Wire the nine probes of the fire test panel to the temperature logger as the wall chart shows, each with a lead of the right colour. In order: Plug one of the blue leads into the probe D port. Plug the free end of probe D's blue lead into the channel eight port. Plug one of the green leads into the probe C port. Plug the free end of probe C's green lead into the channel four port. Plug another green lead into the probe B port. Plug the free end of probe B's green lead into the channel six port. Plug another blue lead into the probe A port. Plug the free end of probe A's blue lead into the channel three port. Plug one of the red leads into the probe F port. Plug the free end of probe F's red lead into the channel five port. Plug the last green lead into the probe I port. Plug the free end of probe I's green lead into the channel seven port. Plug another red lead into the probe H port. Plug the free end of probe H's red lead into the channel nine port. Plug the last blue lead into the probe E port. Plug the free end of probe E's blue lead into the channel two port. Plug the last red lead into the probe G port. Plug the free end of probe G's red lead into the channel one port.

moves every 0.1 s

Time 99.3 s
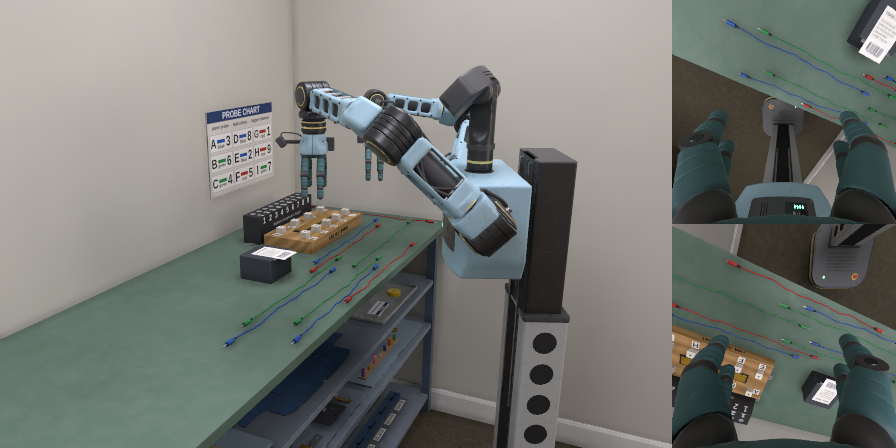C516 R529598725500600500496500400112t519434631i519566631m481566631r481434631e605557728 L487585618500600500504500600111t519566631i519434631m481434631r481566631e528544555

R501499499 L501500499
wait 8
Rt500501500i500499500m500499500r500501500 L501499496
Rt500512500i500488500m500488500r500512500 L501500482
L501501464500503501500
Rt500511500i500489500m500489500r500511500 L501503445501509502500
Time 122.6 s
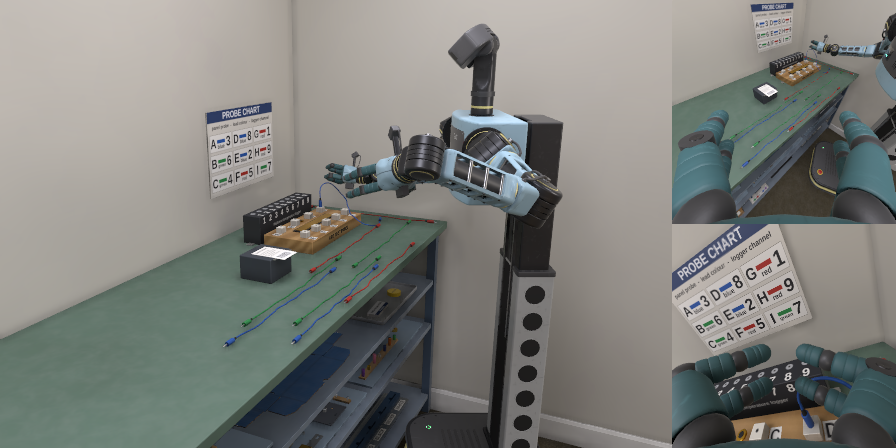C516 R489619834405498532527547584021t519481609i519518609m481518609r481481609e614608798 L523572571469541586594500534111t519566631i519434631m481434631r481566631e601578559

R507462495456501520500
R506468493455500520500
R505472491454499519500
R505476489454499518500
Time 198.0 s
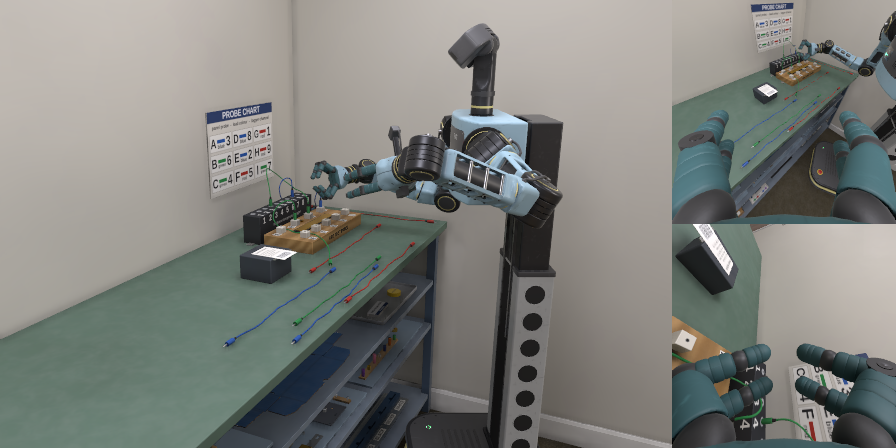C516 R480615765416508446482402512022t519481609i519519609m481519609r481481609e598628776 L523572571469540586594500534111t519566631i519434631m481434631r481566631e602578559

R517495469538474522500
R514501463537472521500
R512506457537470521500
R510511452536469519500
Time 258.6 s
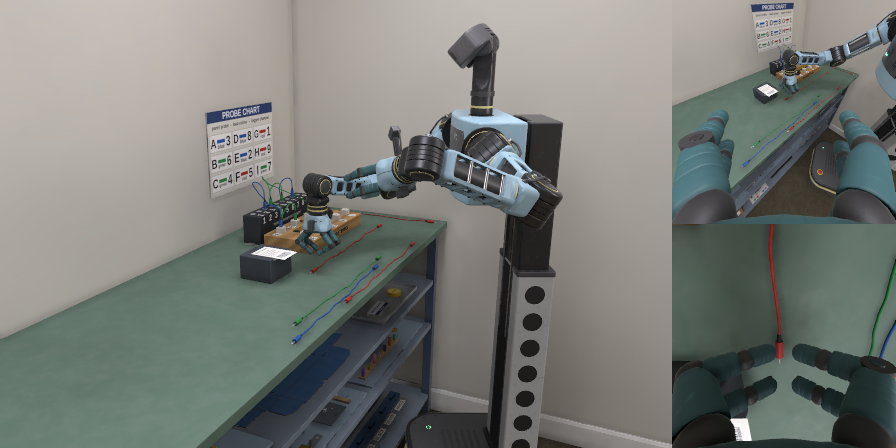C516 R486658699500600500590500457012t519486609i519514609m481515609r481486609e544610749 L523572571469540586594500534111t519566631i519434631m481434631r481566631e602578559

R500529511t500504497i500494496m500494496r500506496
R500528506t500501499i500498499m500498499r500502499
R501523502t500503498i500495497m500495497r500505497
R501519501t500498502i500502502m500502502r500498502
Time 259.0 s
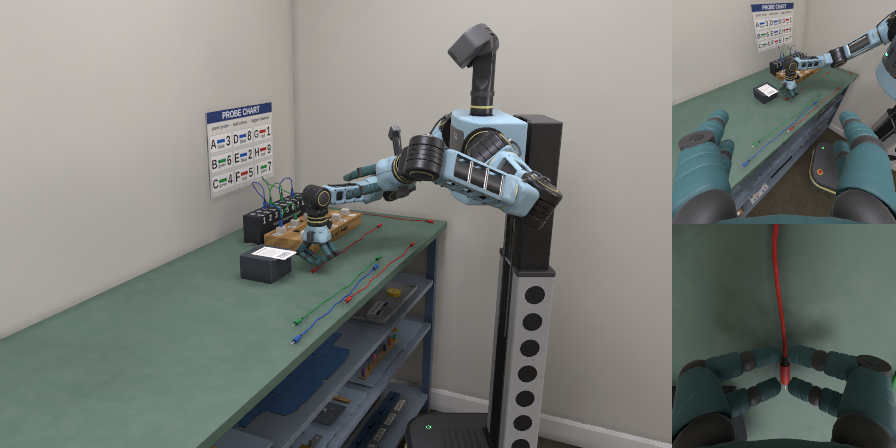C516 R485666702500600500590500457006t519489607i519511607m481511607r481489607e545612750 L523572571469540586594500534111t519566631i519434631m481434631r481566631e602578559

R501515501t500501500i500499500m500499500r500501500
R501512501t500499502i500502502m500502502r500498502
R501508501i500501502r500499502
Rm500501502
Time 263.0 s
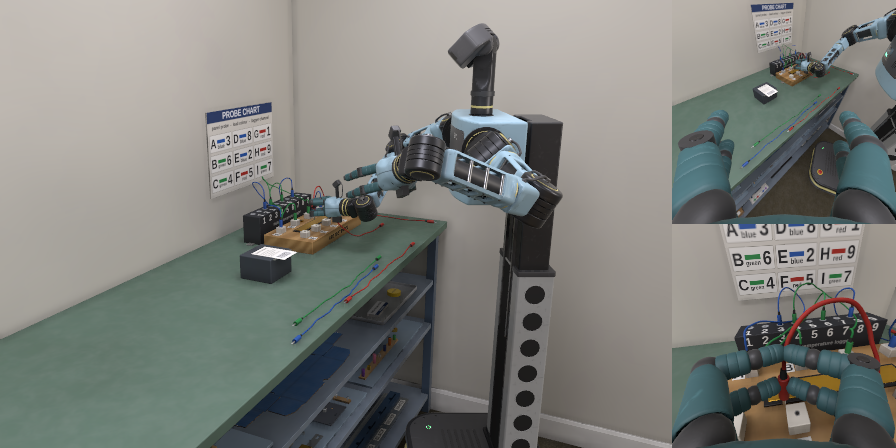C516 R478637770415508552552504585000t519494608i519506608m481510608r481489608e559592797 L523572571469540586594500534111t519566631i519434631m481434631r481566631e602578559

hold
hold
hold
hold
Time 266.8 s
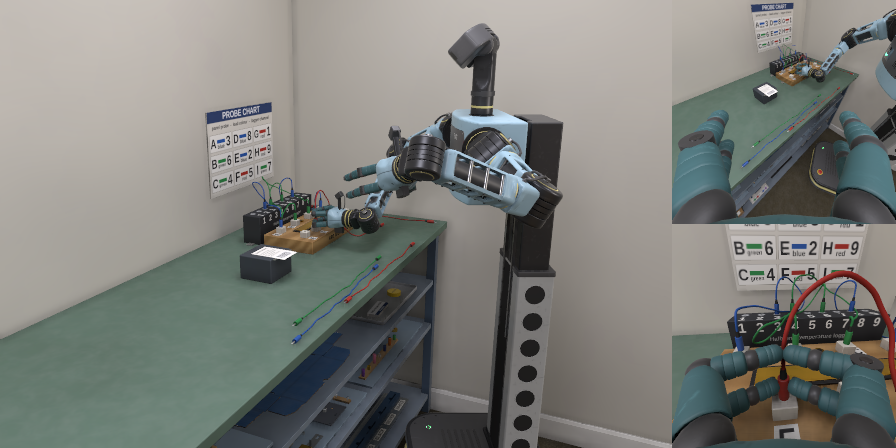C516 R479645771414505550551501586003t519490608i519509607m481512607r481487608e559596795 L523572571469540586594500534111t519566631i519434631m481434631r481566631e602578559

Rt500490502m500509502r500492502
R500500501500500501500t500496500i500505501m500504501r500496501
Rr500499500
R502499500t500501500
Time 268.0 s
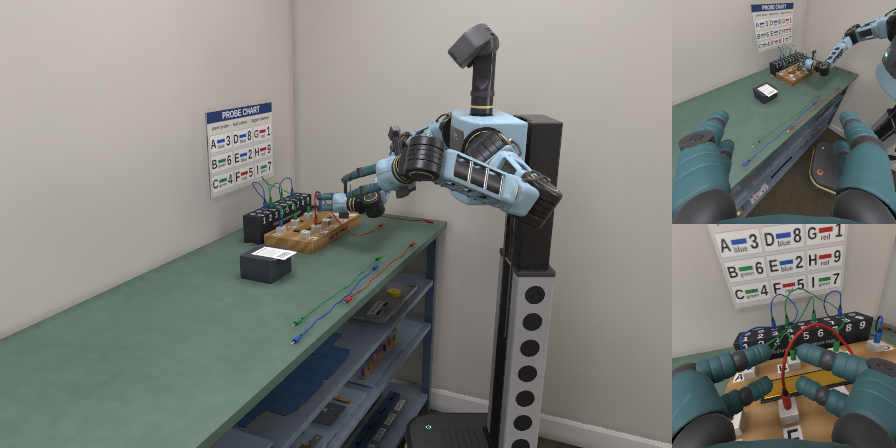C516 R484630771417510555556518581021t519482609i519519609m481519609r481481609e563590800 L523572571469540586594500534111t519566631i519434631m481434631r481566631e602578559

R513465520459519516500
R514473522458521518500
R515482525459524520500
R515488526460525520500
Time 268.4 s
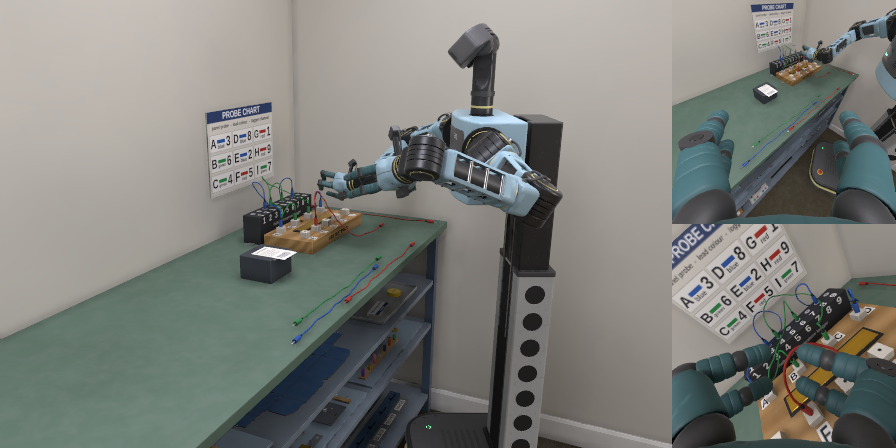C516 R489620778428524565563562547021t519482609i519519609m481519609r481481609e568586804 L523572571469540586594500534111t519566631i519434631m481434631r481566631e602578559

R516493527461527521500
R517495527463528521500
R518498527464529521500
R518500526465530521500
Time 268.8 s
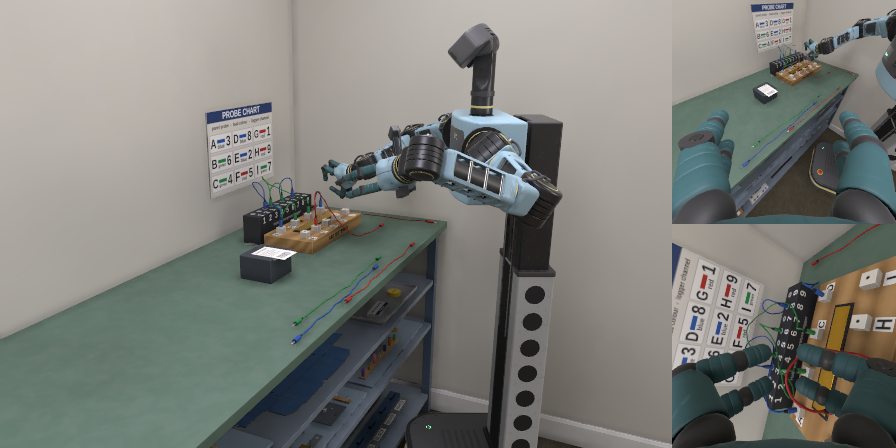C516 R494619787442540571551586494021t519482609i519519609m481519609r481481609e573584807 L523572571469540586594500534111t519566631i519434631m481434631r481566631e602578559

R519502525466532521500
R519504524468534521500
R520506524469535521500
R520507523469535520500
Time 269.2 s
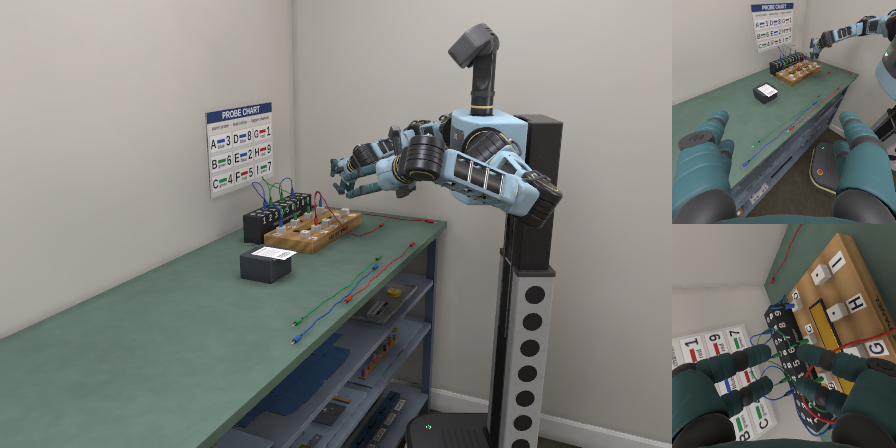C516 R501620795458556571518582446021t519482609i519519609m481519609r481481609e578580810 L523572571469540586594500534111t519566631i519434631m481434631r481566631e602578559

R521509522470536519500
R522511521471538518500
R524513520472539517500
R525514519472540516500
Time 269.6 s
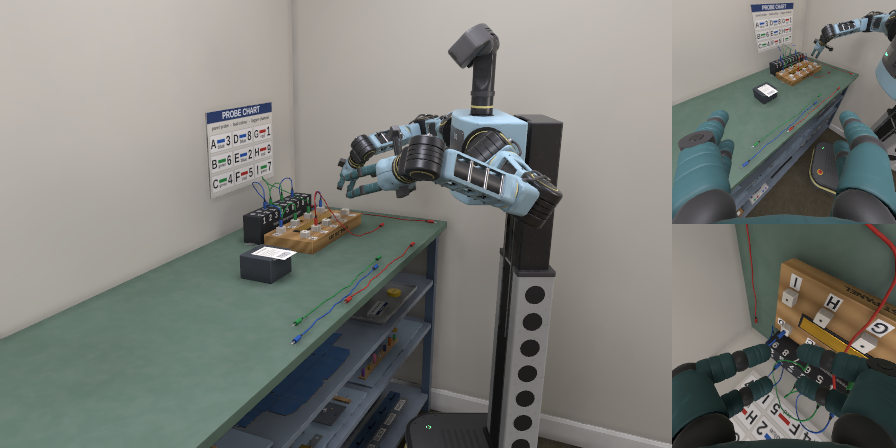C516 R507624801472570565479562424021t519482609i519519609m481519609r481481609e584575812 L523572571469540586594500534111t519566631i519434631m481434631r481566631e602578559

R527516518473541515500
R528517518473542513500
R530519517474543512500
R531520517474543510500
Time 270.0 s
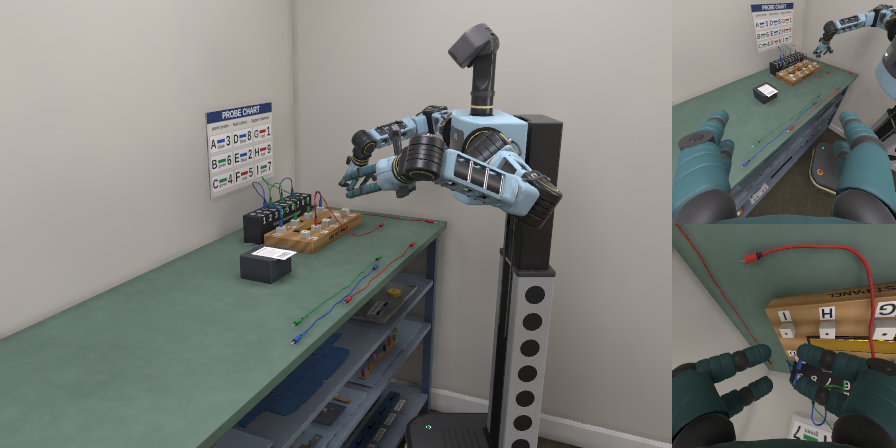C516 R517631808488587548430527434021t519482609i519519609m481519609r481481609e592567813 L523572571469540586594500534111t519566631i519434631m481434631r481566631e602578559

R533521517475544509500e527478500
R535521518476544508500
R536522518478546507500
R537523519479546506500
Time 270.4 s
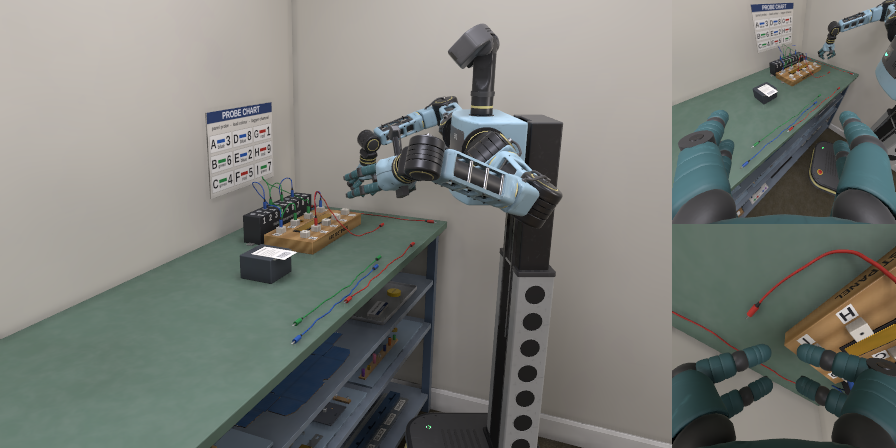C516 R529638813498597525404505474021t519482609i519519609m481519609r481481609e601559813 L523572571469540586594500534111t519566631i519434631m481434631r481566631e602578559

R538524520481546506500
R537525521483545505500
R532526519487539504500
R525526516491531503500
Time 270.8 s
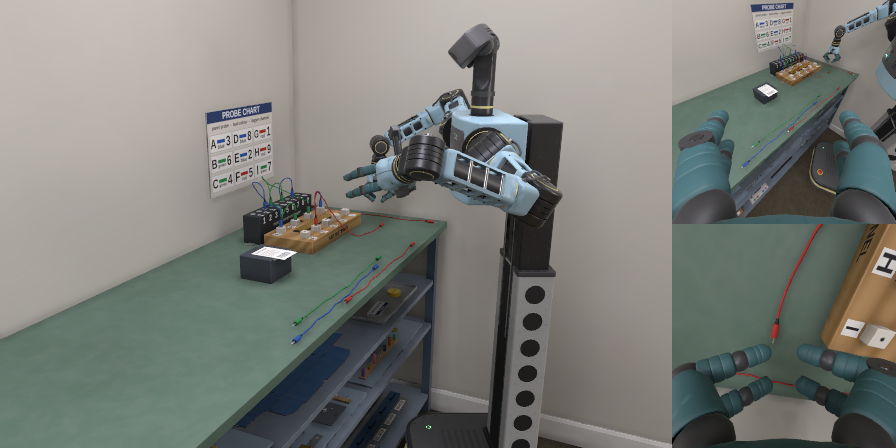C516 R541647819500600505403499526021t519482609i519519609m481519609r481481609e607554812 L523572571469540586594500534111t519566631i519434631m481434631r481566631e601578559

R516525511495519501500
R508521506
R503514501
hold
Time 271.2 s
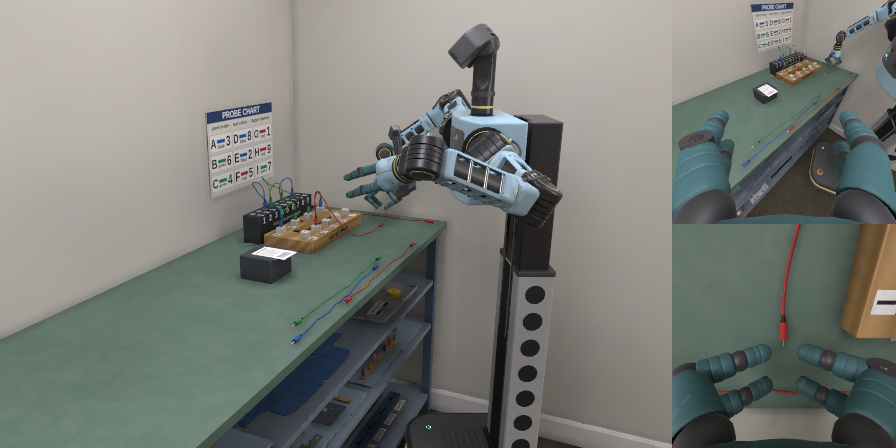C516 R545655822500600500409500542021t519482609i519519609m481519609r481481609e606555812 L523572571469541586594500534111t519566631i519434631m481434631r481566631e601578559

hold
hold
hold
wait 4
R498505495t500505500i500495500m500495500r500505500
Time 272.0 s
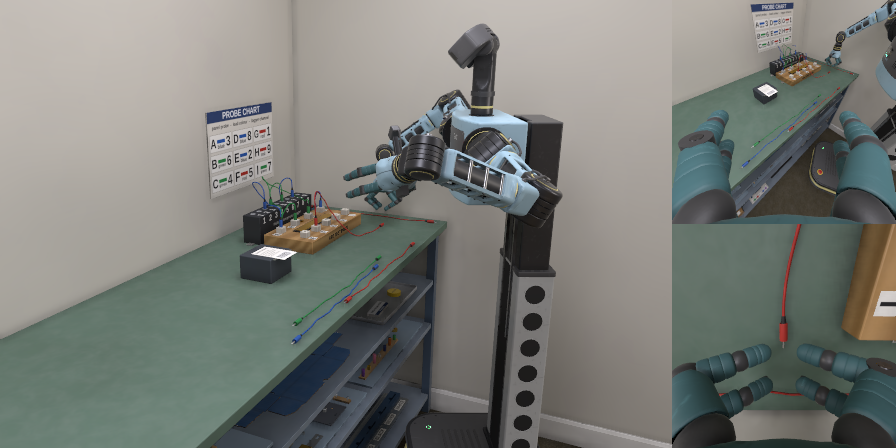C516 R544655822500600501409500541021t519482609i519519609m481519609r481481609e606556812 L523572571469541586594500534111t519566631i519434631m481434631r481566631e601578559

R496512490
R493520483499501500500t500505500i500495500m500495500r500505500
R491525479t500501500i500499500m500499500r500501500
R492528481t500503499i500496498m500496498r500504498
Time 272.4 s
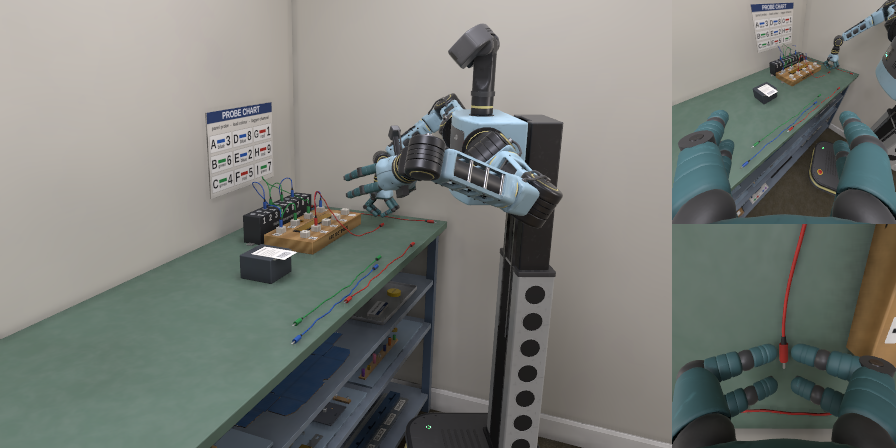C516 R542662816500600500409500542012t519487609i519514609m481514609r481486609e603559813 L523572571469541586594500534111t519566631i519434631m481434631r481566631e601578559

R494527486t500501500i500498500m500498500r500502500
R498523493t500502498i500496498m500496498r500504498
R500518497t500500501i500501501m500501501r500499501
R501514499i500500501m500500501r500500501
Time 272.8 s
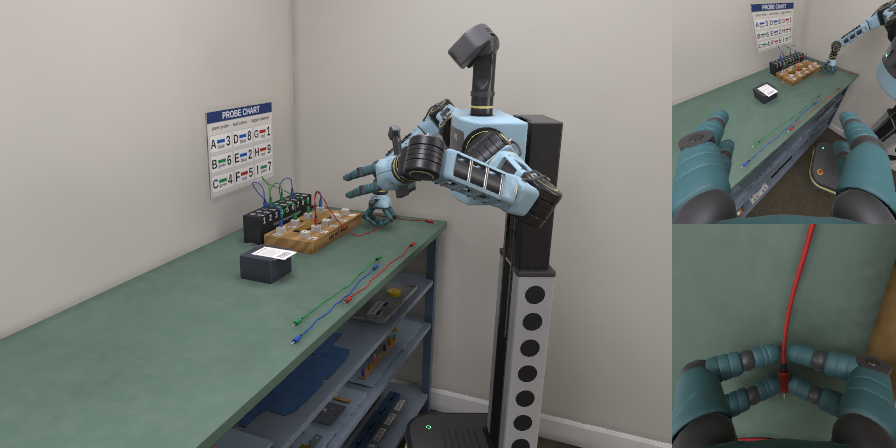C516 R541670813500600500409500542008t519488609i519512608m481512608r481488608e598564814 L523572571469541586594500534111t519566631i519434631m481434631r481566631e601578559

R501512500t500500501
hold
R501504500
hold
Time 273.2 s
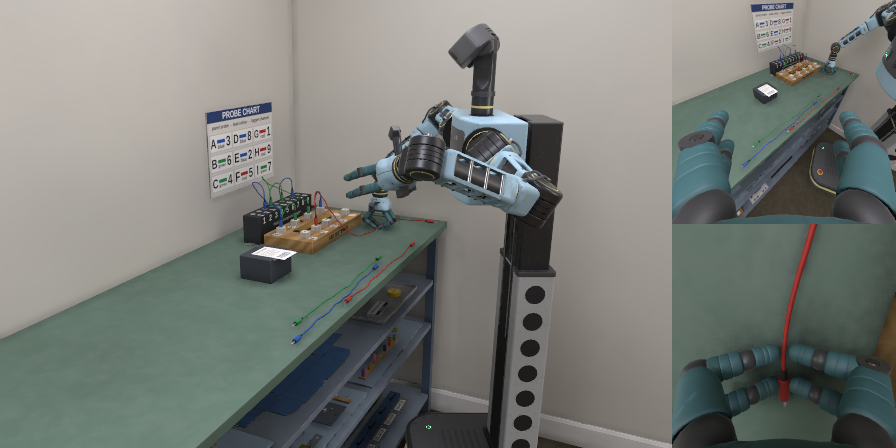C516 R541672813500600500409500542008t519488609i519512609m481512609r481488609e597565814 L523572571469540586594500534111t519566631i519434631m481434631r481566631e601578559

Rm500499500
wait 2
R501503500t500505500i500495500m500500501
R501504500
hold
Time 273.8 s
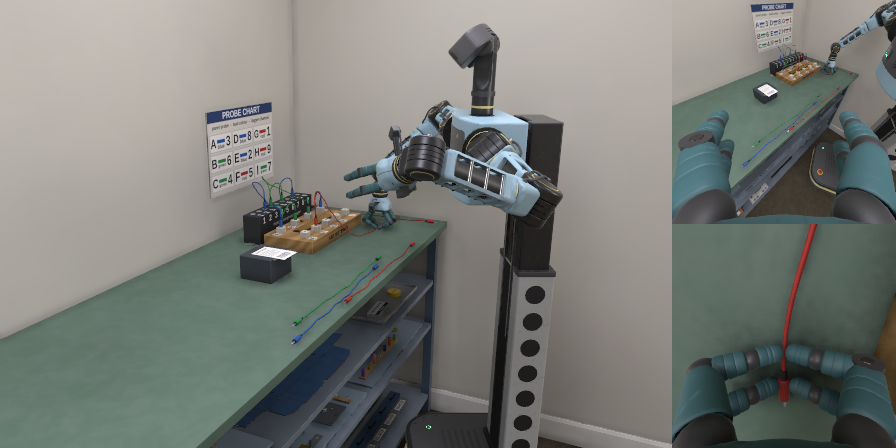C516 R541672813500600500409500542000t519492609i519509609m481512609r481488609e597565814 L523572571469540586594500534111t519566631i519434631m481434631r481566631e601578559

Rt500505500i500495500
hold
Rt500503500i500495500
Rt500503497i500494496m500494496r500506496
R501502500t500507493i500488490m500487491r500513491
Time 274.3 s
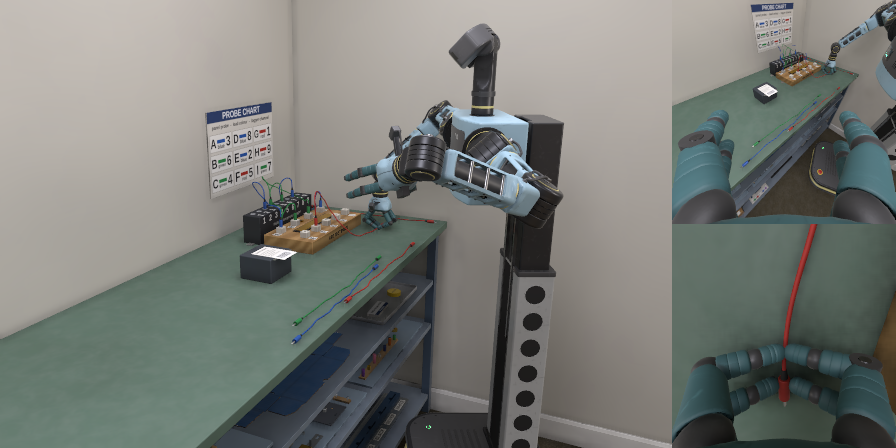C516 R541672813499600500409500542000t519494609i519508609m481512609r481488609e597565814 L523572571469540586594500534111t519566631i519434631m481434631r481566631e601578559

R501496500t500511490i500484485m500483486r500517486
R501488500m500484488r500516488
R501477499t500510492i500485487m500485488r500515488
R501469497500500501500t500509493i500486488m500486489r500514489
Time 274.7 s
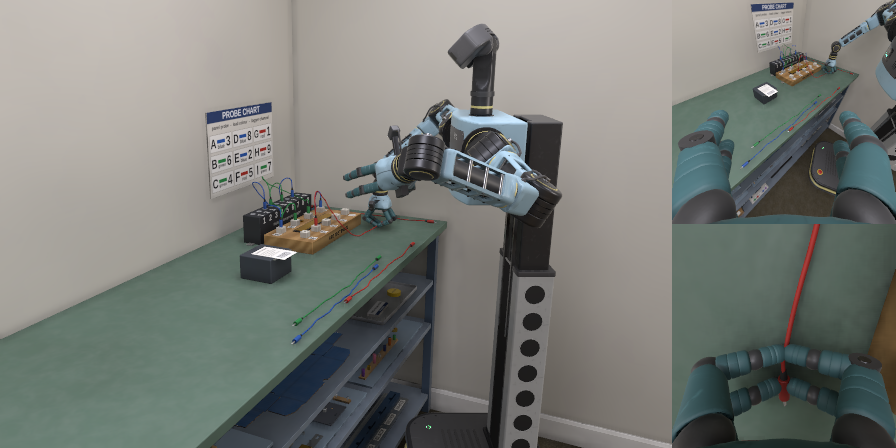C516 R541669813500600500409500542000t519495608i519507608m481510608r481490608e599563814 L523572571469541586594500534111t519566631i519434631m481434631r481566631e601578559

R494459491498501504500t500507495i500488491m500489492r500511492
R485451488496502508500t500505497i500491494m500492495r500508495e519482496
R469447487494503514500t500503498i500494496m500495497r500506497e519486496
R456448490493505519500t500502499i500496498m500497498r500503498e515492497
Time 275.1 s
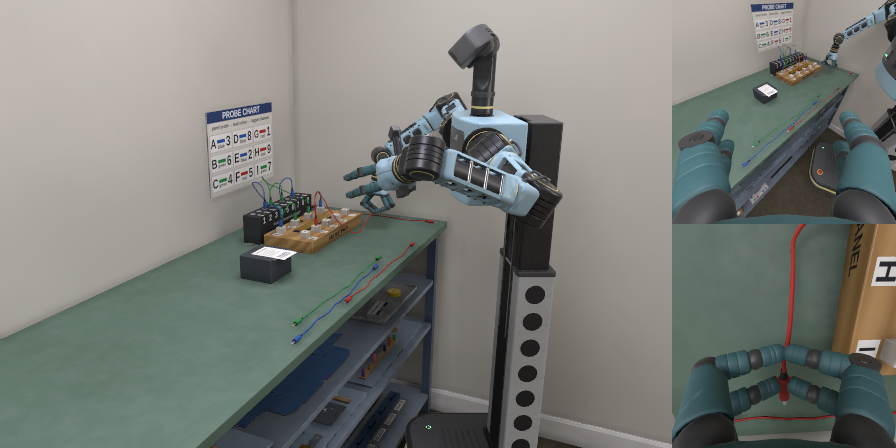C516 R536654810492600497410494544000t519494608i519507609m481510608r481489609e605557812 L523572571469541586594500534111t519566631i519434631m481434631r481566631e601578559

R446452498492507523500r500504498e508499499
R440455506491510525500t500503498i500495497m500495497r500505497
R437458512491511526500i500494496r500506496
R436460516491512527500t500504497m500494496
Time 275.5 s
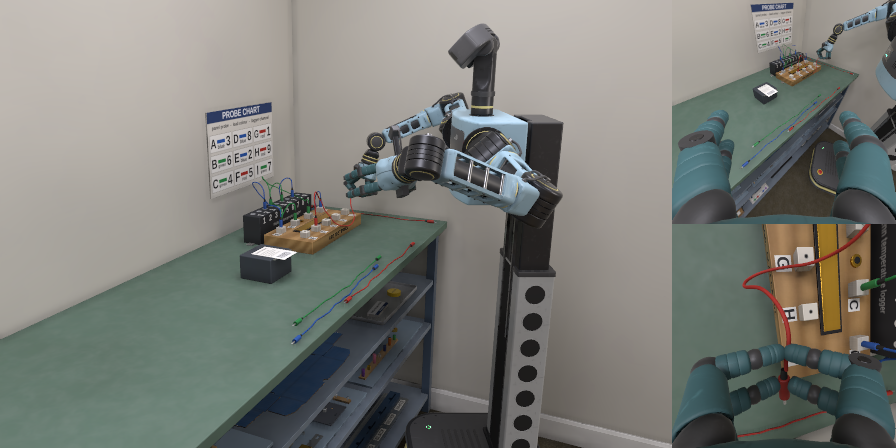C516 R516638810465593490419476554000t519494609i519507609m481511609r481489609e606558812 L523572571469540586594500534111t519566631i519434631m481434631r481566631e601578559

R436461518491513527500i500493495m500493496r500507495
R436461518491513528500t500505496m500493495
R436460515490512528500i500492494m500492495r500508494
R435460512490512529500i500491494r500509494
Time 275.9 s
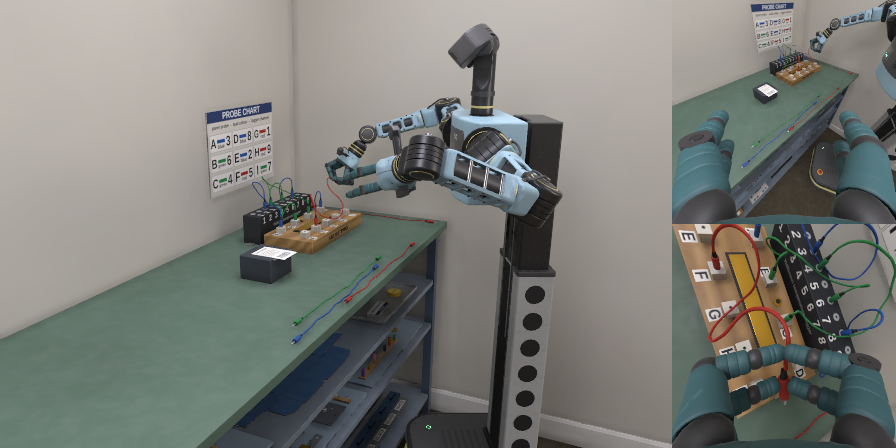C516 R494625815438577487438461568000t519494609i519507609m481511608r481489609e601562813 L523572571469541586594500534111t519566631i519434631m481434631r481566631e601578559

R435459508489511530500t500506496i500491493m500491494
R435459503489511531500t500506495m500491493r500510493
R436460497488512533500t500505496i500492494m500492495r500508495
R436461491486513534500t500503498i500495497m500495497r500505497
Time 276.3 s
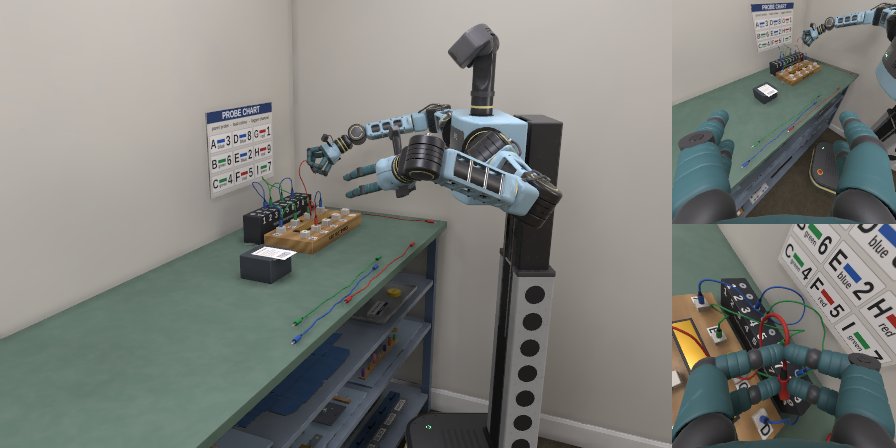C516 R471611816414550487461454580000t519494609i519507609m481510608r481489609e592567814 L523572571469541586594500534111t519566631i519434631m481434631r481566631e602578559

R436467485483516534500i500496498m500497498r500504498
R438476482480521533500
R446496484477527529500t500503498
R456517488475532524500i500495497m500496497
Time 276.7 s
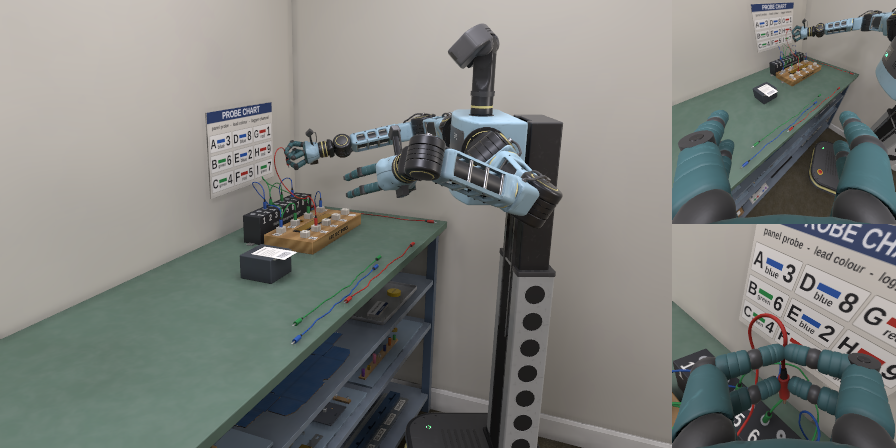C516 R449601811401514500495466594000t519494609i519507609m481511609r481489609e578576811 L523572571469541586594500534111t519566631i519434631m481434631r481566631e602578559

R470542495475534516500i500495496m500495496r500505496
R481559500476533510500t500504497i500494496m500494496r500506496
R491563503481527505500i500494495
R497557503487521503500t500505496i500493495m500493496r500507495
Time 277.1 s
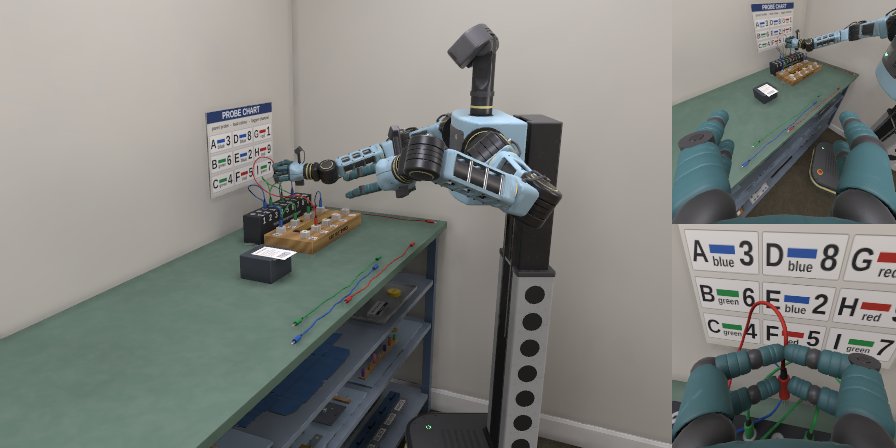C516 R440616811406504533533494594000t519494609i519507609m481511608r481489609e564589801 L523572571469541586594500534111t519566631i519434631m481434631r481566631e602578559

R501543502493513501500i500492494m500493495
R503531501m500492495r500508494e491521484
R503518500t500504497i500495496m500495497r500505496e497514490
Rt500503498i500496497m500497498r500504497
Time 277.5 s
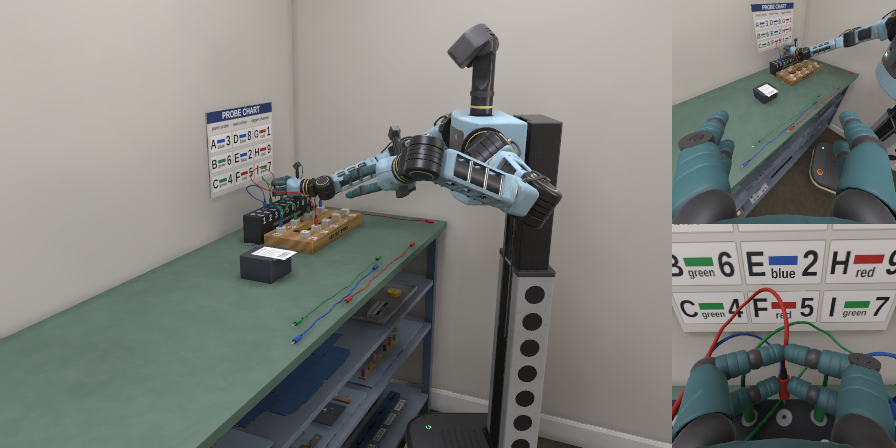C516 R440628812410505543543500590000t519494609i519507609m481510608r481489609e560596796 L523572571469541586594500534111t519566631i519434631m481434631r481566631e602578559

hold
hold
hold
hold
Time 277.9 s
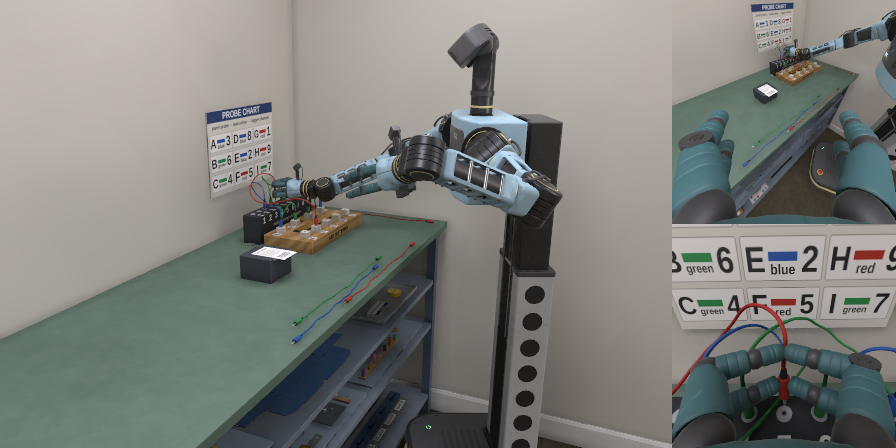C516 R440629812410506543543500590000t519494609i519507609m481511609r481489609e560597795 L523572571469540586594500534111t519566631i519434631m481434631r481566631e602578559

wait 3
R501500500
R501502500
R502504500
R503506500
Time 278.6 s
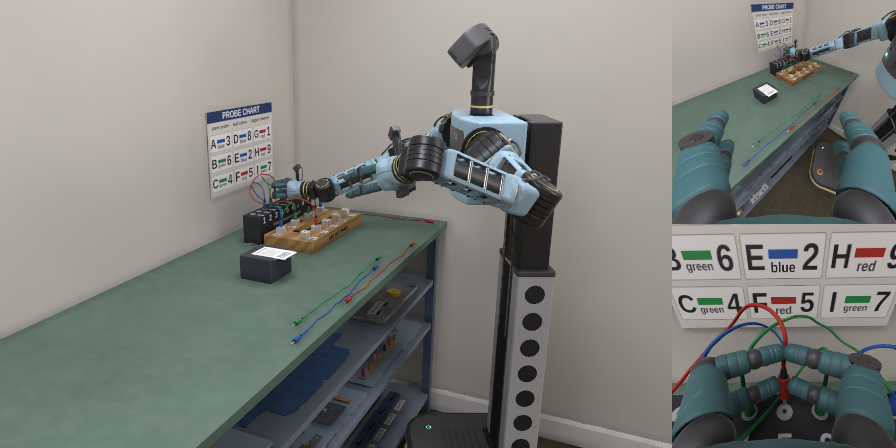C516 R440630812410506543543500590000t519494609i519507609m481511609r481489609e560597795 L523572571469541586594500534111t519566631i519434631m481434631r481566631e602578559

R503506500
R502507500
R502506500
R501507500
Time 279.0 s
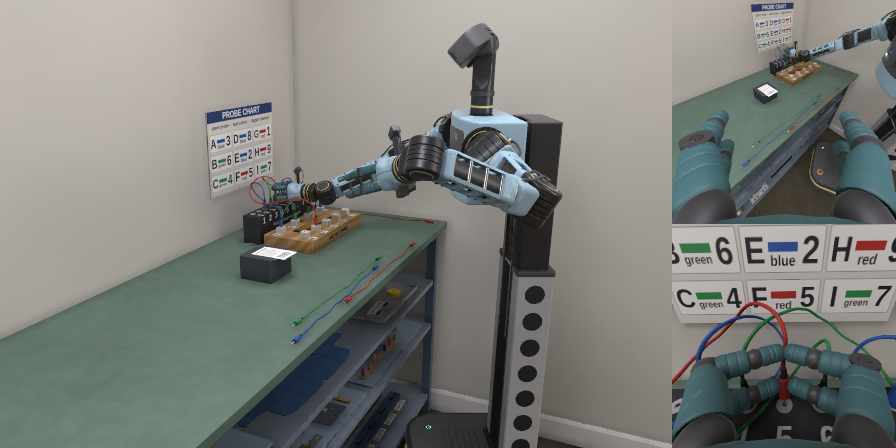C516 R441632811410506543543500590000t519494609i519507609m481511609r481489609e560598794 L523572571469541586594500534111t519566631i519434631m481434631r481566631e602578559

R501506500
R501507500m500496498
R501508501i500495497r500505497
R501510501m500495497
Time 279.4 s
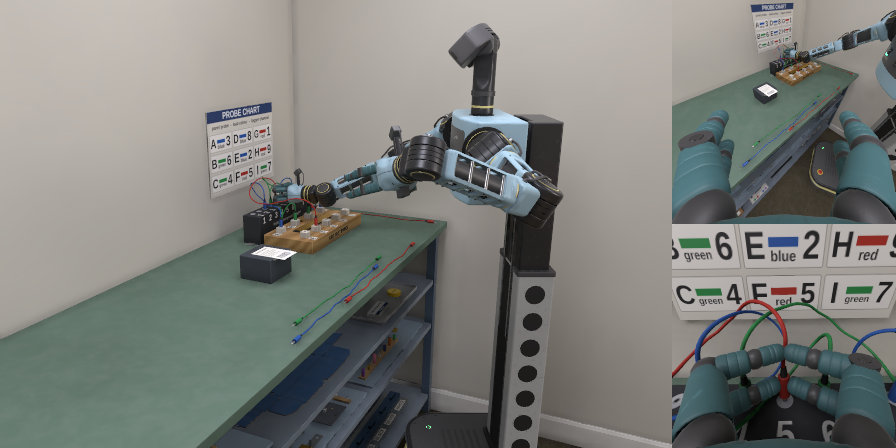C516 R441634811410506543543500590000t519494609i519507609m481511608r481489609e560599793 L523572571469540586594500534111t519566631i519434631m481434631r481566631e602578559

R500510501i500496497m500496498r500504498
R501510501
R500509502
hold
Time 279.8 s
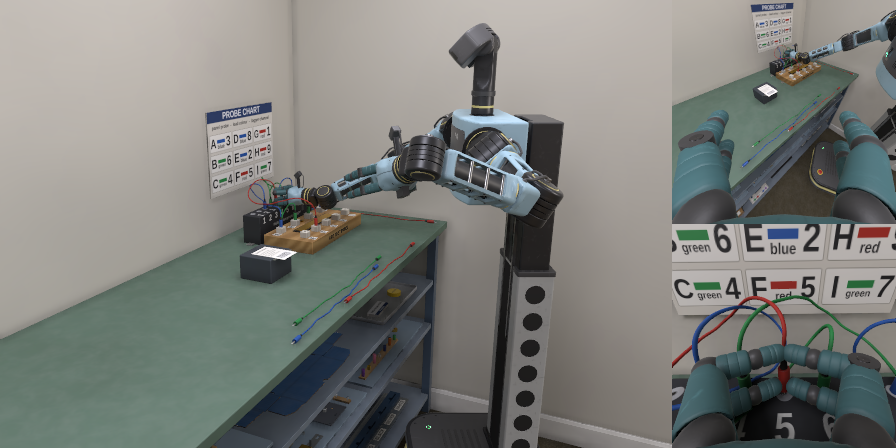C516 R441636811410506543543500590000t519494609i519506609m481510608r481490608e559600792 L523572571469540586594500534111t519566631i519434631m481434631r481566631e602578559

hold
R499501502
R499498502
R499496502
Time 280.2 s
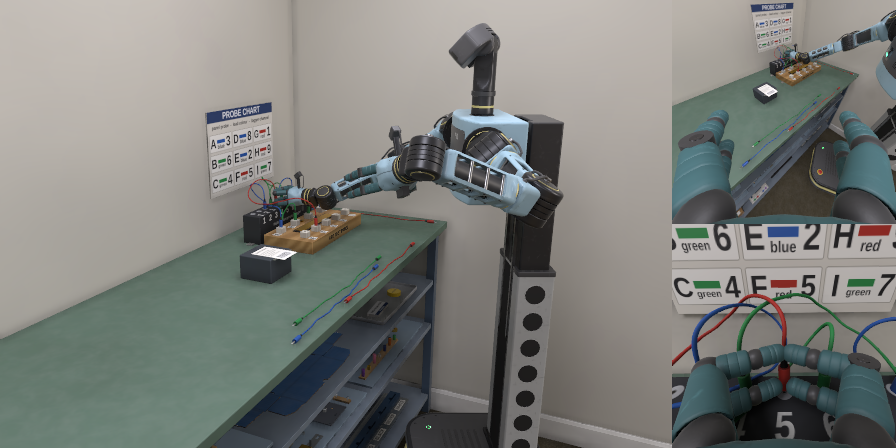C516 R441637811410506543543500590000t519495609i519506609m481510608r481491607e559600792 L523572571469540586594500534111t519566631i519434631m481434631r481566631e602578559

R499495502
hold
hold
hold
hold
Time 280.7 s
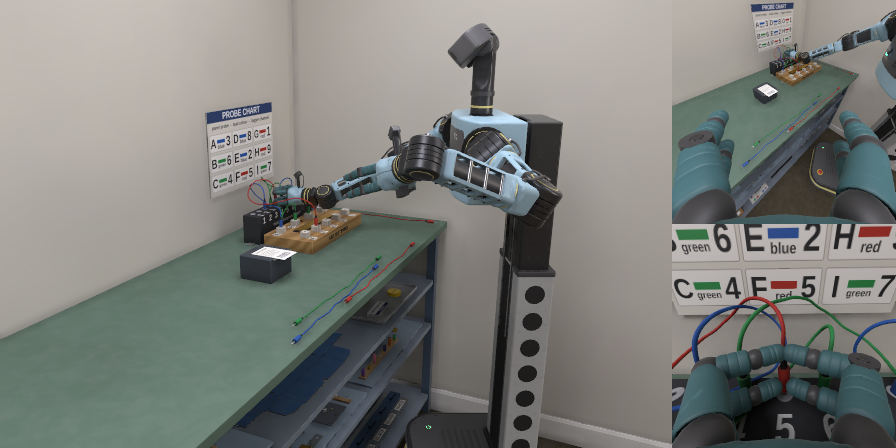C516 R441636811410506543543500590000t519495609i519507609m481510608r481491607e560600792 L523572571469541586594500534111t519566631i519434631m481434631r481566631e602578559

R500496502
hold
R500496502
R500495501
Rt500501499i500498499m500499500r500501500
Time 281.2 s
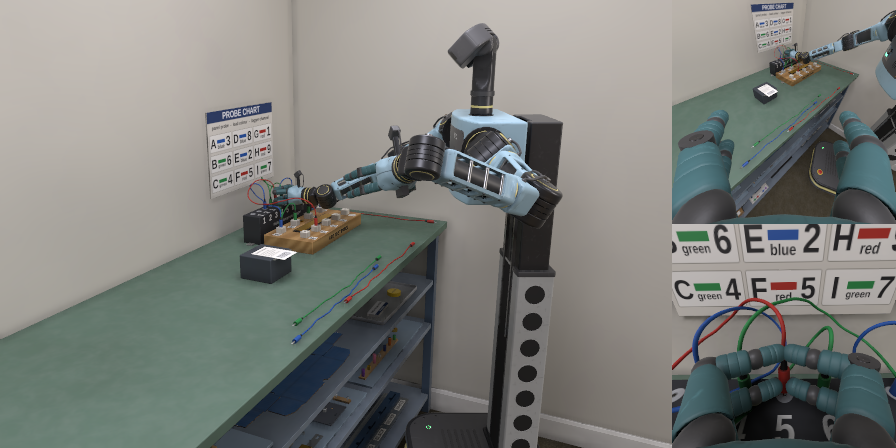C516 R441636811410506543543500590000t519495609i519507609m481509608r481491607e560600793 L523572571469541586594500534111t519566631i519434631m481434631r481566631e602578559

R500494501i500499499
hold
R500495502t500501499
R500496502
